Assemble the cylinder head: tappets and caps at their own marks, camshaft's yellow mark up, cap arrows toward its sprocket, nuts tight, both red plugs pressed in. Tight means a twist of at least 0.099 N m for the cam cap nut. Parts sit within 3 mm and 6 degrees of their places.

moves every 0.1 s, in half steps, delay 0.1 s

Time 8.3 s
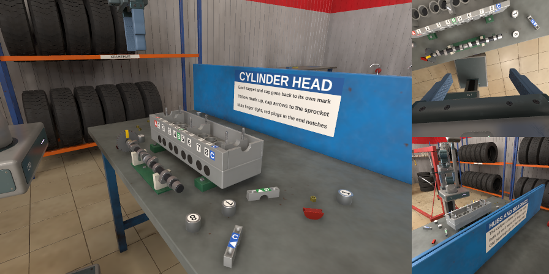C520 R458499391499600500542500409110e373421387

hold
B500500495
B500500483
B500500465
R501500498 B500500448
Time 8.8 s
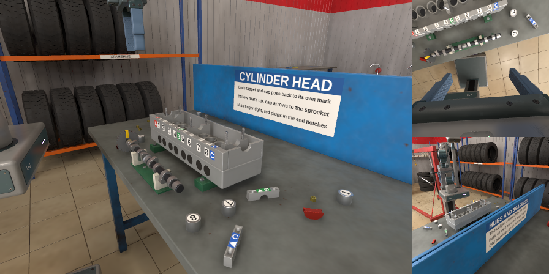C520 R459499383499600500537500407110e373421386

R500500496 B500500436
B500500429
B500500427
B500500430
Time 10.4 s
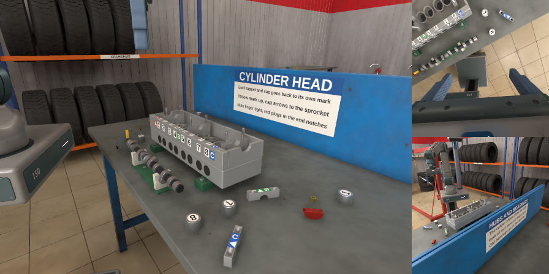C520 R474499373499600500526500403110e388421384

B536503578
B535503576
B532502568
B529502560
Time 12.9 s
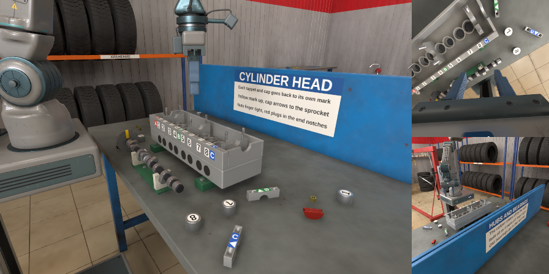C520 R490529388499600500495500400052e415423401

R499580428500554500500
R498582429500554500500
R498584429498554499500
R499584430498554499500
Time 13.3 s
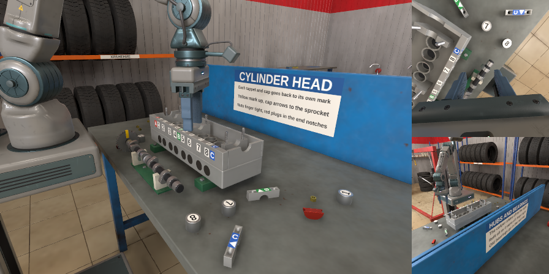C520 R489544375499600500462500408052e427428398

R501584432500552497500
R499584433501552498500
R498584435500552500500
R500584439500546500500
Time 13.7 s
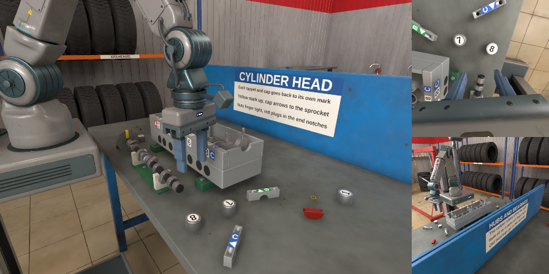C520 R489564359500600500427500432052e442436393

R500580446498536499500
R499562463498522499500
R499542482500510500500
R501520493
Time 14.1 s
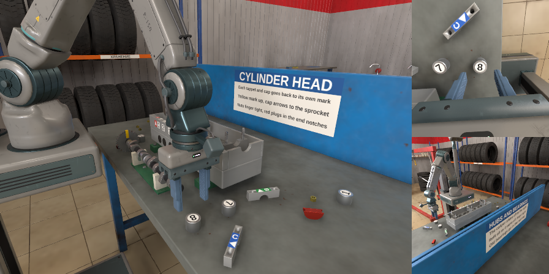C520 R489575352500600500418500443052e451445386

hold
R500500500
hold
R500502500
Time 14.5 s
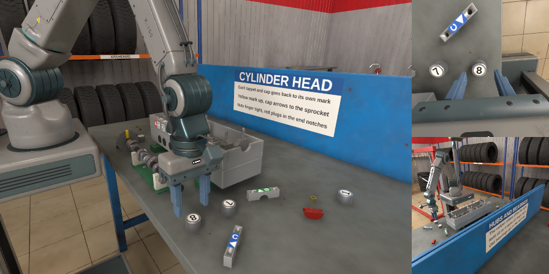C520 R489576352500600500418500443052e452445386

R502516501
R502532504498500499500
R502540504
R502536501
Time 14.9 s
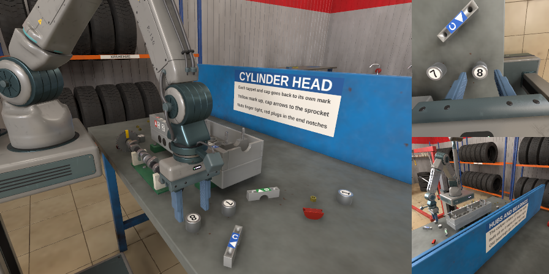C520 R489583353500600499418500443052e455448385

R500520500
R500508500
hold
hold
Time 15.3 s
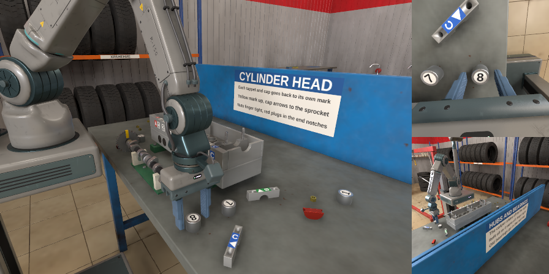C520 R489585353500600499418500443052e456450384

R500498500500500500460
R500498500500500500460
R500500500500500500460
R500500500500500500490
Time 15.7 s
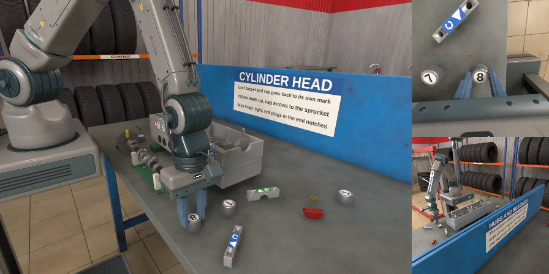C520 R490584353500600499418500443031e456450384

R500500500500500500490
R500500500500500500490
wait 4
R500484503
R502464507
R508442522
R516426538
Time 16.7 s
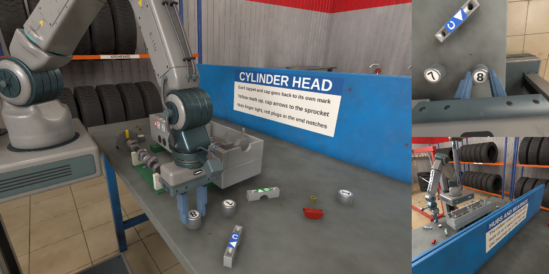C520 R490578354500600499418500443031e453446387

R523416549
R523412554
R524412557
R524412557
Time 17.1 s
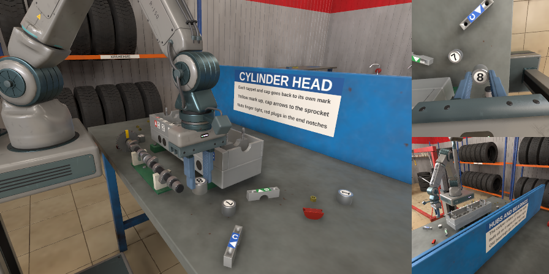C520 R494562364500600499418500443031e443437398

R524412557
R524412557
R525412558
R527414560
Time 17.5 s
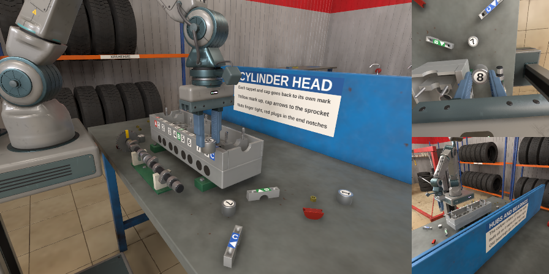C520 R499544376500600499418500443031e434431405

R527418562
R527422565
R531430570
R531446573
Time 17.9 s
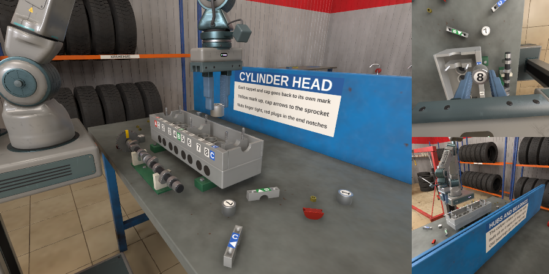C520 R505527389500600499418500443031e428429409

R529484566
R525524556
R517564539503500500500
R512590527
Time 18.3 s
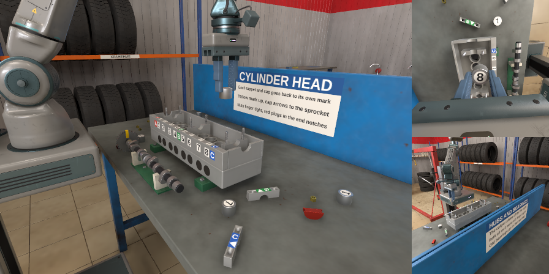C520 R511526402500600499418500443031e432431413

R507600513
R504594508
R500572503
R500546500
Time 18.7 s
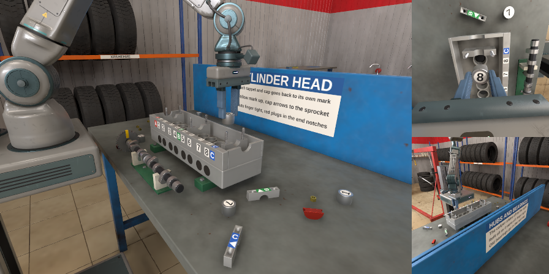C520 R512546405500600500418500443031e441437416

R500522500
hold
R498500499
hold
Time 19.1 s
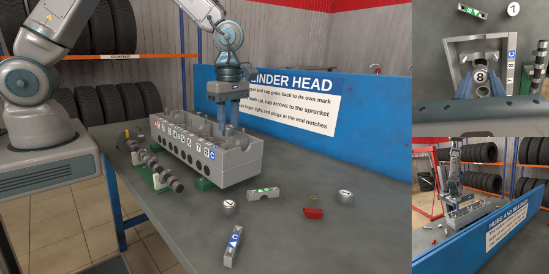C520 R512550405500600500418500443031e442438416

hold
hold
R501512498
R504526495499500502500
R504540495
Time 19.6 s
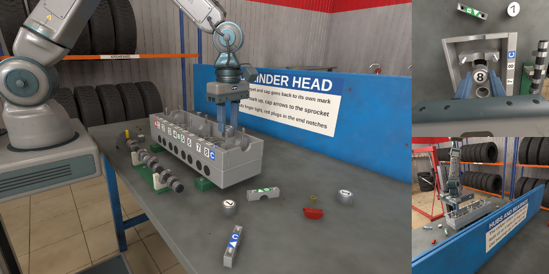C520 R512553404500600500418500443031e444439416

R502544497
R501540498
R500530500
R500522500
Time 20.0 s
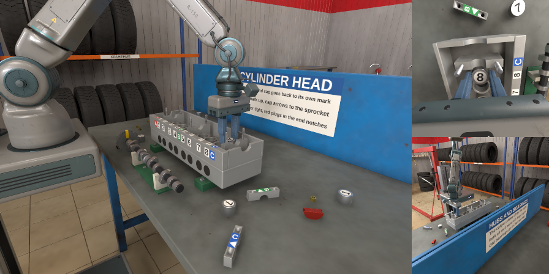C520 R513561404500600499418499443031e448443417

R500518500
R500512500
hold
hold
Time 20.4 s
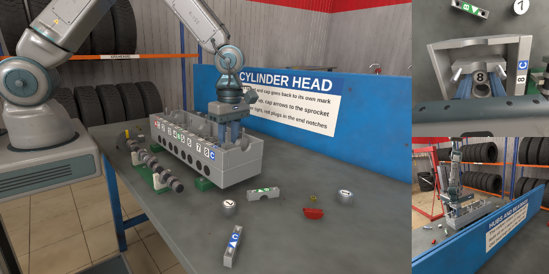C520 R513563404500600499418500443031e450444417

R500500500500500500512
hold
R500498500
R500484500
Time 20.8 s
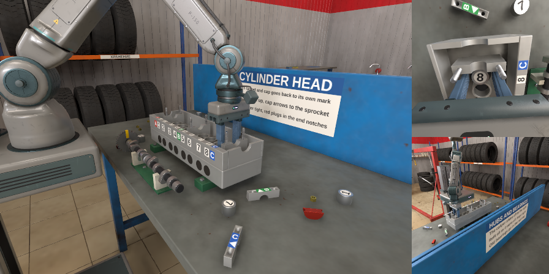C520 R513563404500600499418500443043e450444417

R500464500
R498438499
R498420496
R498416486
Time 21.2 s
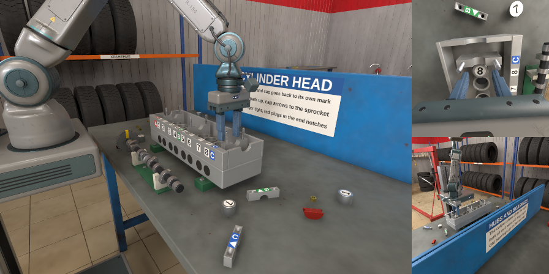C520 R513552404500600500418500443043e444439416

R498426470
R496456443
R492488420
R491518406
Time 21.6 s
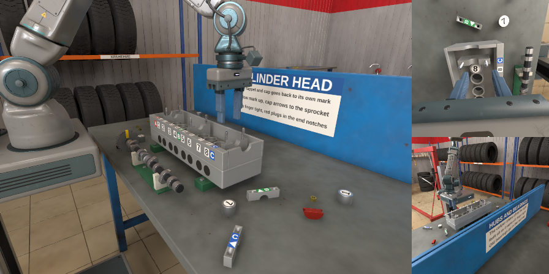C520 R511542391500600500418500443043e440435411

R492538404500500500509
R491552409
R493562415
R493574428
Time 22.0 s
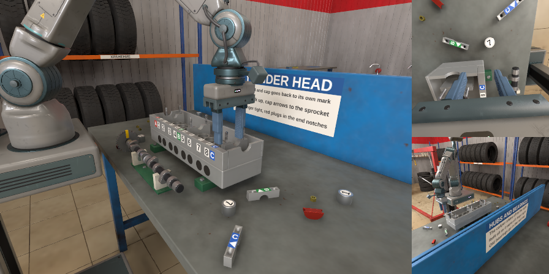C520 R510554372500600500418500443052e446439403

R495586442
R495590461
R497588478
R499568492
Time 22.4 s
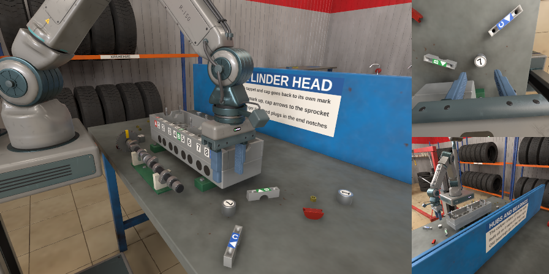C520 R509570365500600500418500443052e456448397

R500546497
R500522500
hold
hold
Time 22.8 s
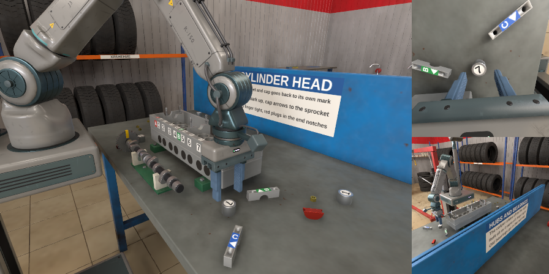C520 R509576365500600500418500443052e459452395

hold
hold
R503516500
R504532501501500498500
R504540501
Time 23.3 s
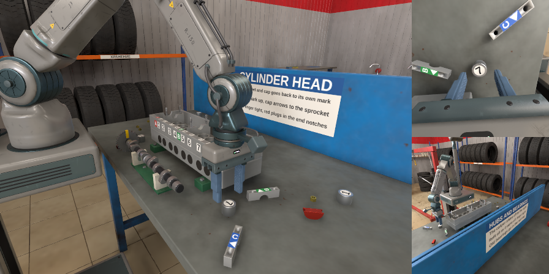C520 R509579365500600500418500443052e461453394

R502534501
R500520500
R500508500
hold
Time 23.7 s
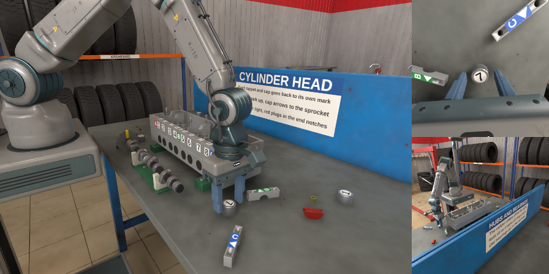C520 R510584365501600500418501443052e463456393

R500500500500500500460
R500500500500500500460
R500500500500500500460
R500500500500500500490
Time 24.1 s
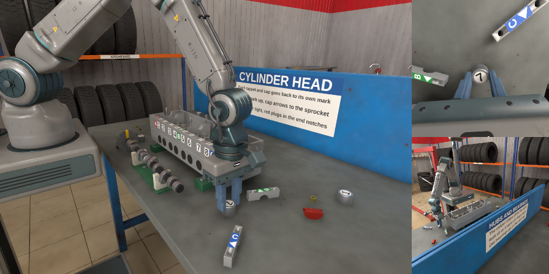C520 R510584365500600500418500443032e463456393

R500500500500500500490
R500500500500500500490
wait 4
R500482500
R500460500
R499432502
R498412503
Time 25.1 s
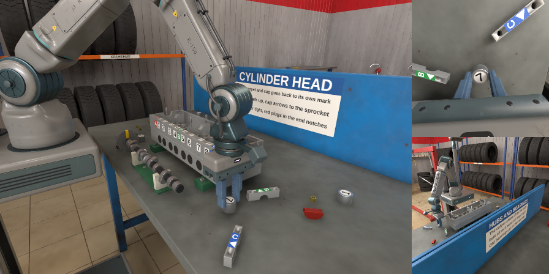C520 R510579365501600500418501443032e459452395

R498396512
R498392519
R498394534
R498400544499500502500
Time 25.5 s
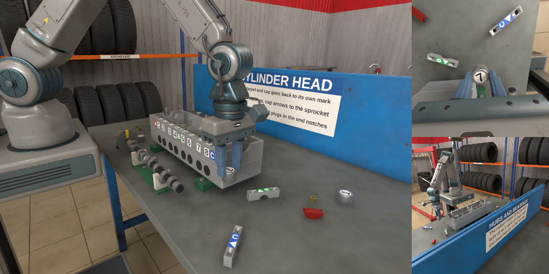C520 R509558368501600500418501443032e448441400

R497410562
R496422576
R496442592
R496464602
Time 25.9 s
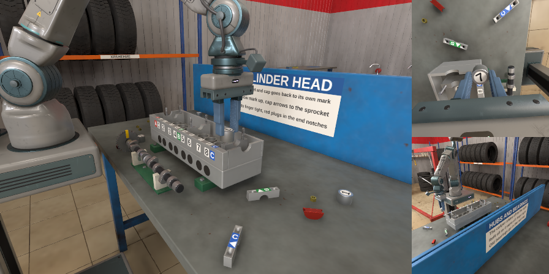C520 R509540381500600499418500443032e437433407

R495490609502500501500
R495512606
R497538594
R497556577
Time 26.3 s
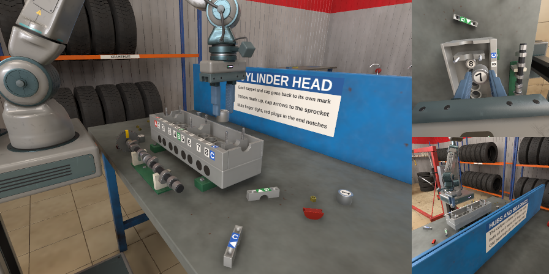C520 R508540405500600500418500443032e435433415

R498556547
R498542522
R499522504500500500500
hold
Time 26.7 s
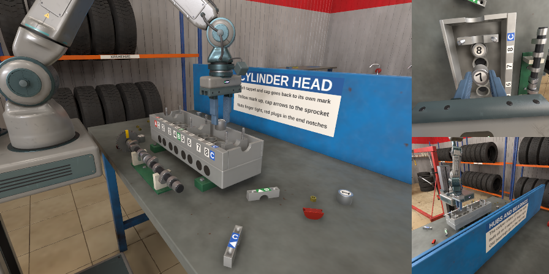C520 R507550412500600500418500443032e439436419

hold
hold
hold
R500514500
R500528500
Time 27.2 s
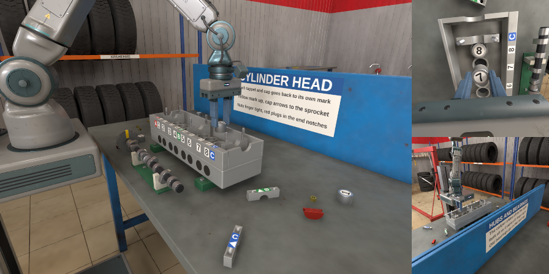C520 R507550412500600500418500443032e439437419

R498542499
R498546499
R499542502
R500530500
